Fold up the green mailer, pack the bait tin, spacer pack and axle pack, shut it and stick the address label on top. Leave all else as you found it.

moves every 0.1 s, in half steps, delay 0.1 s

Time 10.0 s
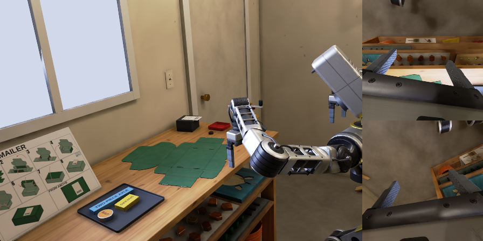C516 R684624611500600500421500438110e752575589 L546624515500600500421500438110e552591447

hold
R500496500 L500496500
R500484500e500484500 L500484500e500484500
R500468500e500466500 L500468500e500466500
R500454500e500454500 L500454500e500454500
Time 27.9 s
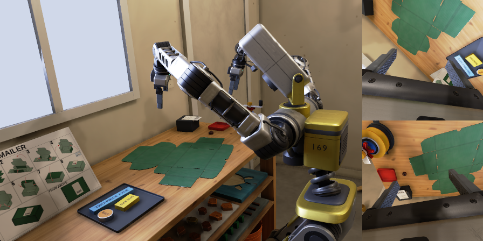C516 R559581632477597510462500407110e638555624 L474565553487591538478535409110e506535468

L479496453469516514500e504496506
L484496457473514511500e502496506
L486496465477510509500e502498504
L490496471484508507500
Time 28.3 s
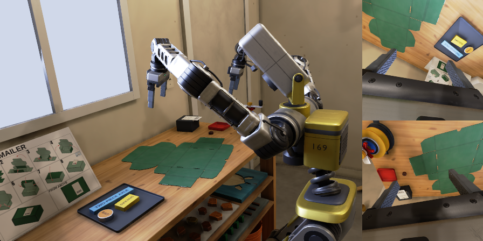C516 R559581632477597510462500407110e638555624 L469564543480596519464511407110e506535469

L493496480488506503500
L495498486492502502500
L498500494496500502500
L500500498
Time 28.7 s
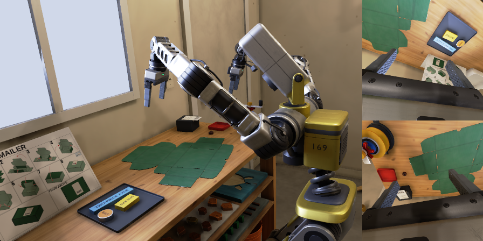C516 R559581632477597510462500407110e638555625 L467564538478597511460501408110e506535470

hold
hold
hold
R464528496 L517538513500500500484
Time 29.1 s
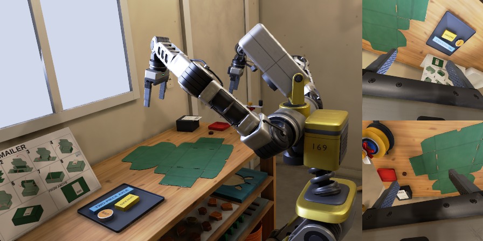C516 R559581632477597510462500407110e638555625 L467564538477597510460500408110e507535470

R428556492500500500495 L537576524500500500469
R410572489 L544596529
R410570489 L544594529500500500484
R412568489e426500498 L546592529e491510510
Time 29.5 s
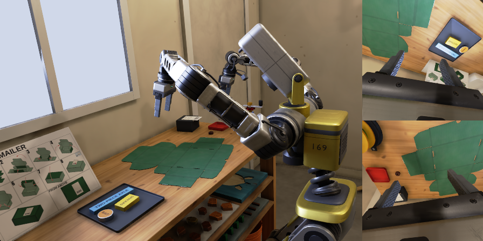C516 R544593630477597509462500407105e629555626 L475579543477597510460500408065e505537468

R412568489500500500496e422502496 L546592529500502498484e495508516
R412570489e420510493 L546592529
R412570491500500502500 L544592529500500500485
R410570491 L544592531500500500500
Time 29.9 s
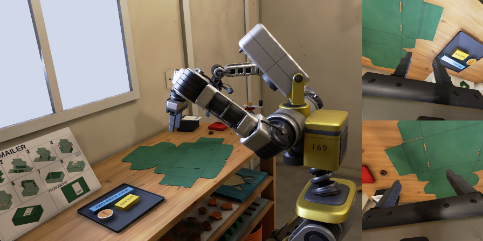C516 R528605628478597509462500407101e613556625 L483596548477597510459500409046e503539471

R410568489500500502495 L546592529500500500484
R410568489 L546592529
R412568491 L546590529500500498484e499514554
R412570491 L544590529
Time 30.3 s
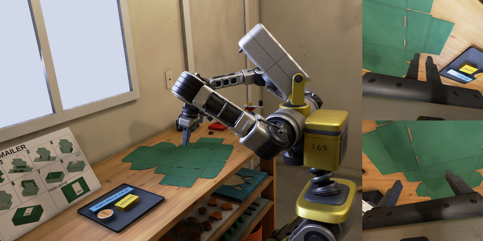C516 R507622626477597509462500407096e594562621 L494618555477597510460500409001e501542480

R418564491 L541584526
R446540493 L527554516
R480514497500500500497 L512518507
L502500500
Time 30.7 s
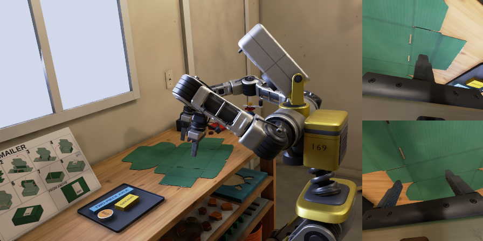C516 R494633624477597509462500407095e578572614 L501633559477597510460500409000e501546491

hold
hold
hold
hold
R498528500 L498530498
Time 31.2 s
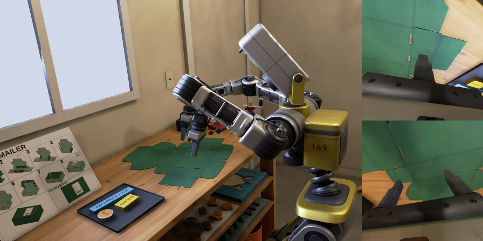C516 R494633624477597509462500407093e578572614 L501633559478597510460500409000e501546491

R498558498 L498560498e479538513
R496574498502502500500 L498574498e475548517
R496570498 L498568496e475550511
R500554498 L498556496e480546507
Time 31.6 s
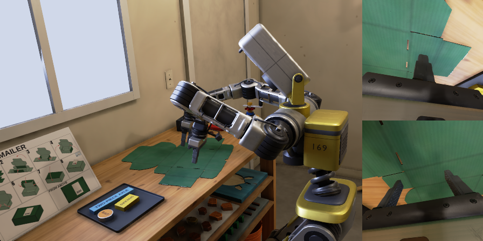C516 R493642624477597510462500408093e577576614 L501643559478597510460500409000e498552493

R500540500 L500540500e486536505
R500526502 L500526502
R500518500 L500518500
R500514500 L500516498
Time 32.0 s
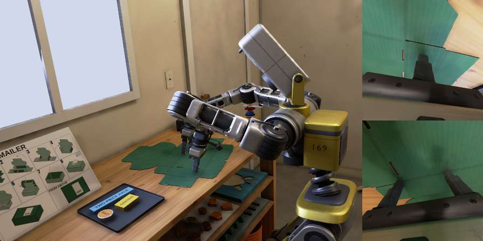C516 R493652624477597510461501408093e575581614 L501652559478597510460500409000e495560495

R500514500 L500514500
R500516500 L500518500
R500520500 L500522500e492520502
hold
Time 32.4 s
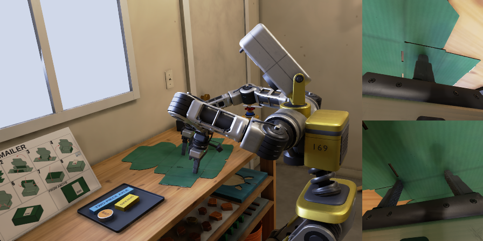C516 R493653624476597510461500408093e575582614 L501653558477597510460500409000e495561496

R500522500
hold
hold
R517520489498504496500 L499522488498504496500
R535520478496508494500 L497520474496508494500
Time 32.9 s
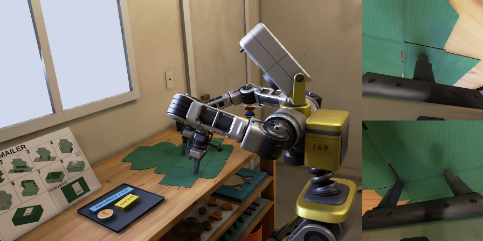C516 R493653624476597510461500408093e575582614 L501653558477597510460500409000e494562495

R552520465495510490500e521476515 L496520458494510492500
R558520459493512486500 L495522450491510489500
R563520457491514483500 L495522448489512487500e480522457
R565520458491514483500 L495522450487514485500e479532455
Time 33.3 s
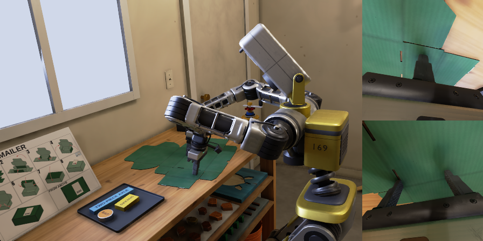C516 R500653620479597510456500410093e580577617 L500653555481597512454502411000e492562489

R565522456491514483500 L497522450487514485500e482530459
R565522456489514481500 L497522452487512487500
R562522459489514483500 L496522456487512489500
R558522463491512485500 L496522456487512489500
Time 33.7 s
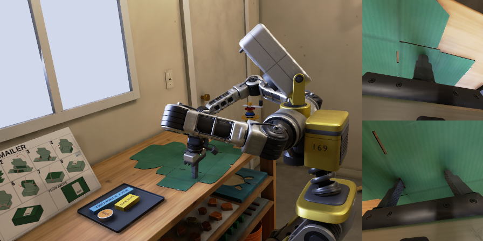C516 R513653610490599507446500416092e584573619 L500653546492599508445502416000e488566480

R554522465491510487500 L498522458487510489500
R546522469491510487500 L498522462488508491500
R531522478 L498522472490506495500
hold
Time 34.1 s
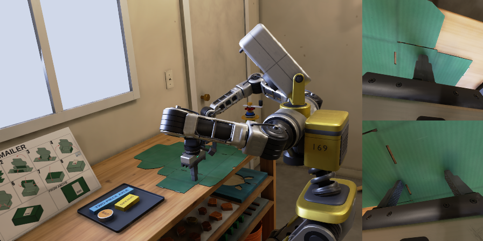C516 R522653603496600503439500421093e587571620 L499653541499600504439502421000e488567475

hold
L499520486
R512520495 L501520486
R529520484496500496500 L511520483
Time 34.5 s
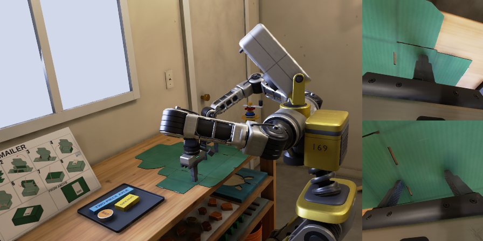C516 R523653602498600502438500422093e587571621 L499653540500600503438502421000e487568475

R544520474 L523516481
R537520476 L533488482496500500500
R521522487 L541460490500500502500
R508528496 L562460502507500510500
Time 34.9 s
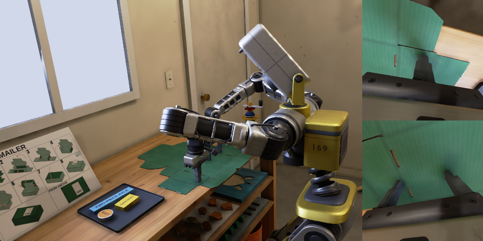C516 R527653599498600502438500421093e590570622 L504652537499600501438500421000e488567474

R506534498 L592486503511500515500e516462535
R504536498 L606504504513500517500e520466563
L606508504513500517500e525472582
L606508504513500515500
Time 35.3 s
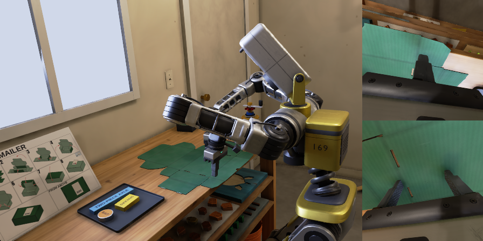C516 R527653599498600501438500421093e590570622 L523648538488599510438500422000e491559481

L598506504511498515500
L562504502508498508500
hold
L498502502
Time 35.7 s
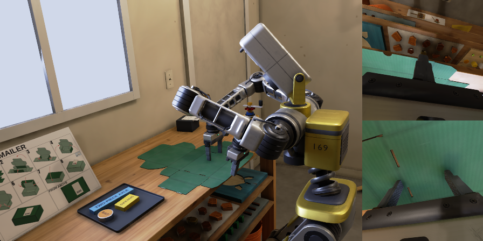C516 R527653599499600501438500421093e589570622 L540649538479596516438499422000e498556500

hold
hold
hold
L496502504
L494502506
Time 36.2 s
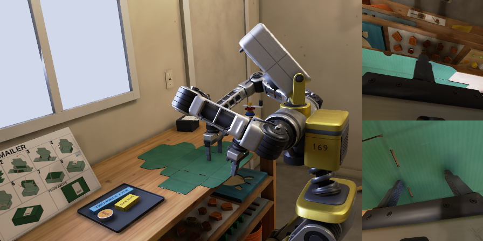C516 R527653599499600501438500421093e590570622 L540649538479596516438500421000e498557500

hold
hold
L498502502
hold
R504536500 L498514502
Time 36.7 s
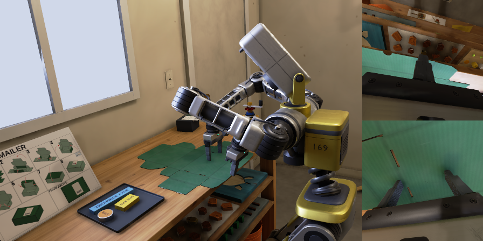C516 R527653599499600501438500421093e590570622 L540649538479596516438500421000e498557500

R500536500 L498538506498498500500
R498536502 L493554510
L489552511
L485536511
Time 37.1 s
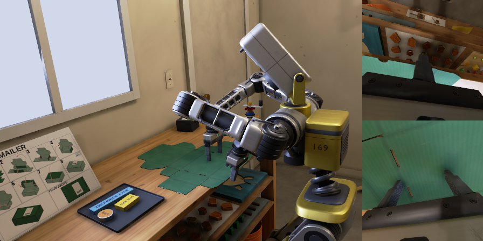C516 R527653599499600501438500421093e589570622 L539657539479597515439499421000e498562503

L485516509
L487496509
L492480508e503476488
L492464508e503466480
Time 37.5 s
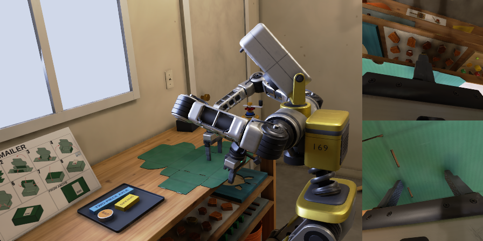C516 R527653599499600501438500421093e589570622 L537659541479597515439499421000e497564504

L485448511e504460470
L477440521502500498500e498458458
L466436530506500496500
L454442539508500496500
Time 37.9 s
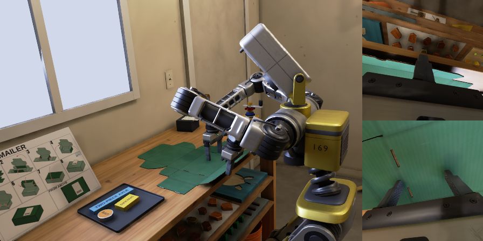C516 R527653599499600501437500422093e589570622 L535648542480597516439500421000e497557498

R502536500 L443454547508500494500
L437474551508500494500
L439494547508500494500
L446512541508500494500
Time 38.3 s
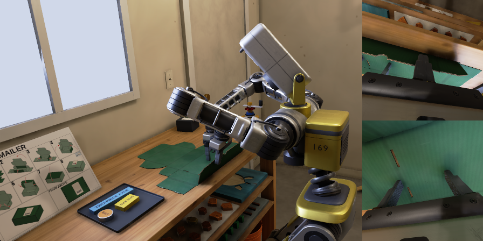C516 R527653599499600501437500422093e589570622 L524640551484596521439508421000e495555488

L450524537508498494500
L458532534508498496500e490524499
L466538526506500498500
L475538519504500498500
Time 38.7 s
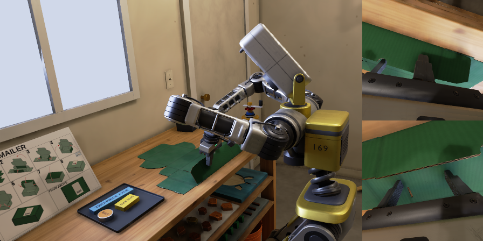C516 R527653599499600501437500422093e589570622 L516644557488596527440514421000e492560486

L483536513
L485538509
L487540509
L488538507
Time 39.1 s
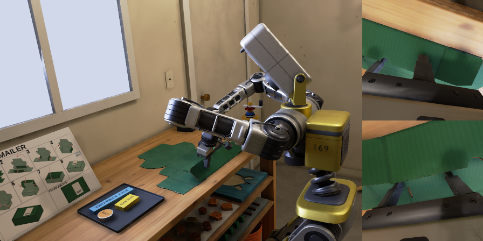C516 R527653599499600501437500422093e589570622 L514647559488595529440516422000e491563486

L490536507
hold
hold
hold
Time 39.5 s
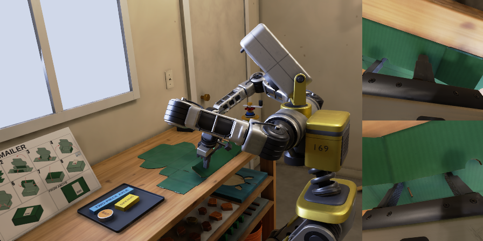C516 R527653599499600501437500422093e589570622 L513648559487595529440516422000e491563487

hold
hold
hold
hold
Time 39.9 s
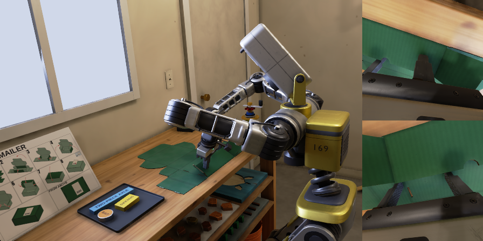C516 R527653599499600501437500422093e589570622 L513648559487595529440516422000e491564487

hold
hold
hold
hold
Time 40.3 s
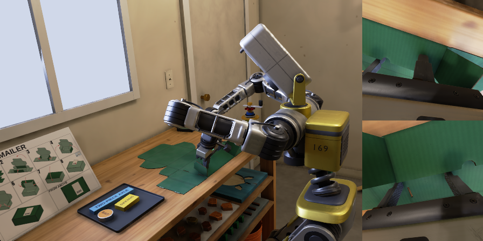C516 R527653599499600501437500422093e589570622 L513649560487595529440516422000e491564487

hold
hold
hold
hold
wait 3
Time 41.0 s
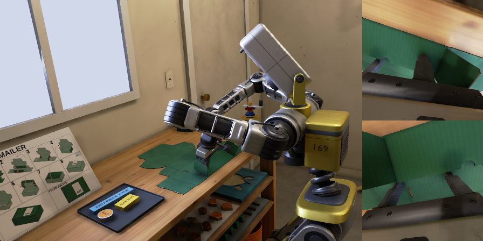C516 R527653599499600501437500422093e589570622 L513650560487595529440516422000e491564487

hold
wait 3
L500498498494504494500
L504480492491506487500
L519466481487504487500
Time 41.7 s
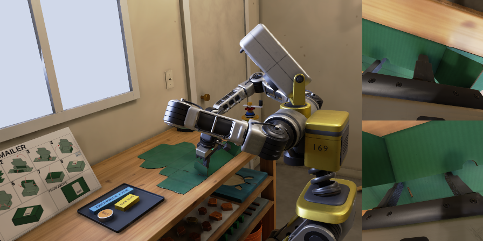C516 R527653599499600501437500422093e589570622 L513648559490596527439515422000e491564487

L534462470486502491500
L552474463490502491500e507474488
L552494461492502492500e505482490
L521512455
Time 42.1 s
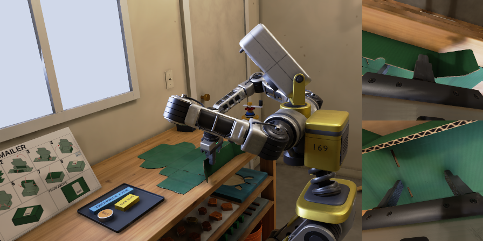C516 R527653599499600501437500422093e589570622 L522641552497598520439514422000e491560484

L481524451498500496500
L461528448502500496500
L457528447
L459528448
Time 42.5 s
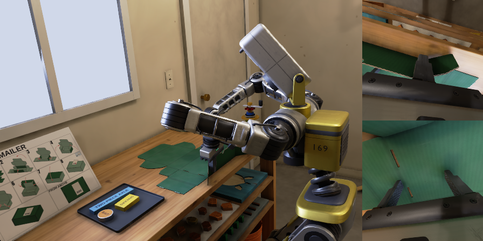C516 R527653599499600501437500422093e589570622 L519646541500598520439516423000e489562474

L457528453500500498500e496518436
L451520481
L447508513498500496500
L450504535494502494500
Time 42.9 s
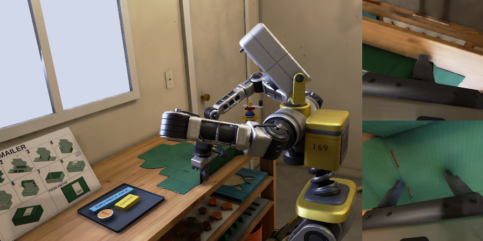C516 R527653599499600501437500422093e589570622 L509650534501598520439517423000e488566461

L455502548492502492500
L470500562491502489500
L486500571491502489500
L506500572492502492500
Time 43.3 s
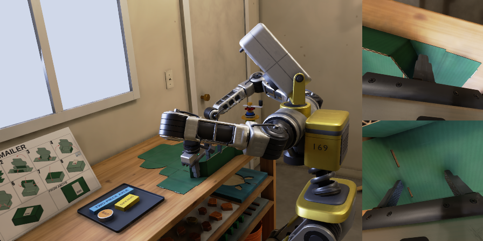C516 R527653599499600501437500422093e589570622 L502650545508599514439516423000e487568469

L522504563494502492500
L535506548494502492500e509504559
L542510534494502492500e511500551
L545510523e508500535
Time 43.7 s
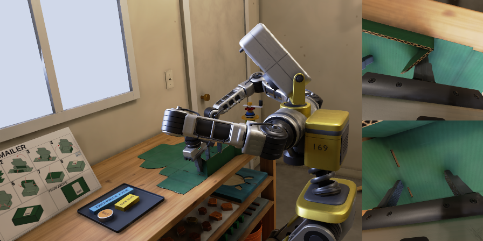C516 R527653599499600501437500422093e589570622 L508650556514599509438516423000e488570484

L541512512498500498500e505500520
L532510504
L522508499
L510506499
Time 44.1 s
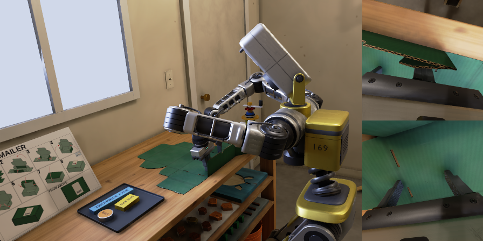C516 R527653599499600501437500422093e589570622 L516652558515598508438516423000e489570490

hold
hold
hold
hold
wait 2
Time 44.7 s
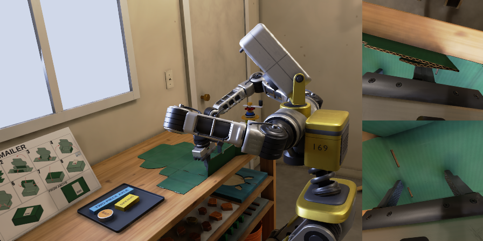C516 R527653599499600501437500422093e589570622 L517652558515598508438516423000e490570490

L498504502
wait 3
L482504503
L462504504
L446504493502498502500
L439504479504498504500
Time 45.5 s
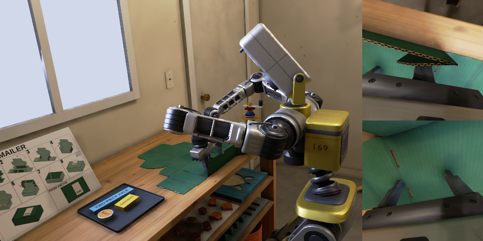C516 R527653599499600501437500422093e589570622 L513652558515598508439516423000e489571489

L434500466502500504500
L430496464498500504500
L413494487494500508500e499496486
L393494512491500510500e503500518
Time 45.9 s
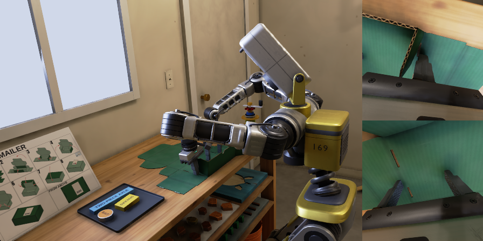C516 R527653599499600501437500422093e589570622 L500652552512599510439515423000e487572480

L384494526491500510500e504510536
L384496526491500510500e505516544
L384496526491500512500e509516555
L392498524491500512500
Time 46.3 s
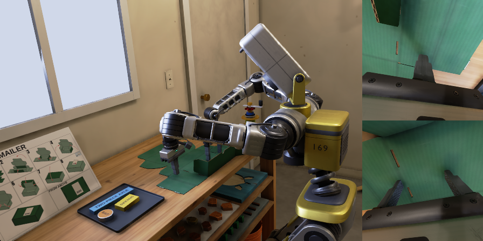C516 R527653599499600501437500422093e589570622 L480650554507600505438508422000e488573486

L431512516494500508500
L473528509
L494530504
L498522504
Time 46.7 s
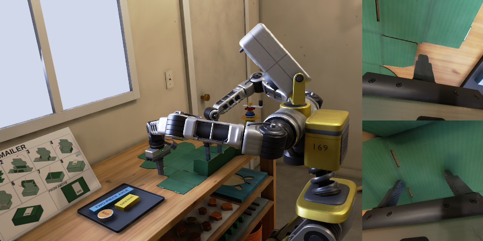C516 R527653599499600501437500422093e589570622 L463651558501600500438500422000e489578494

L498516504
L500512504
L505506512
L513504521
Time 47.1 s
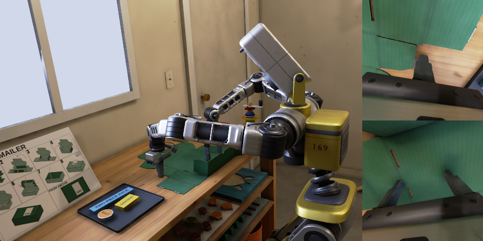C516 R527653599499600501437500422093e589570622 L463654558500600500438500422000e489579495

L513498519500500500500
L503488510
L505476512
L509464517
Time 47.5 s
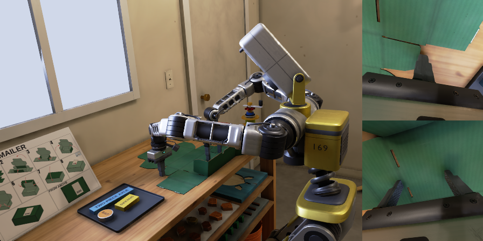C516 R527653599499600501437500422093e589570622 L464653559499600499438499422000e490578496

L517452525
L526448538
L539456554
L552472571
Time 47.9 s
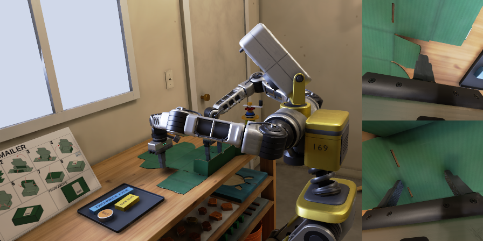C516 R527653599499600501437500422093e589570622 L466643562499600499438498421000e491574497

L558500579
L550518569
L543534559
L535546548
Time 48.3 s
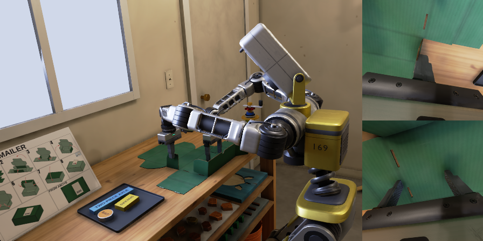C516 R527653599499600501437500422093e589570622 L477640576500600500438499422000e497574508

L522548535
L513546523
L505538514
L502532508
